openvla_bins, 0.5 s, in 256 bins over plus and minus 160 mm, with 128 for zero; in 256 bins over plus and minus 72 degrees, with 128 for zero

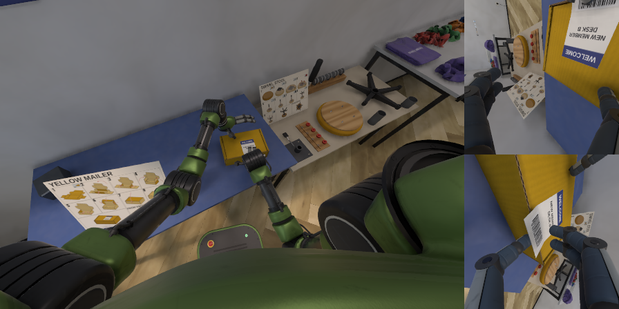R 104 -1 865, 7 -40 91, -9 -92 -39, 24, tips 0 -22 145, 12 20 146, -12 19 146. L 65 -140 869, 80 7 60, -55 51 66, 126, tips 0 89 136, 12 -66 147, -12 -66 147. Base. Camera 852, 0 -49 -87

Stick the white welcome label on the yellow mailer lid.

128 128 128 128 128 128 50 128 127 128 128 128 128 128 128 128 129 148 115 128 130 148 255 128 115 138 128 123 128 128 122 128 128 128 128
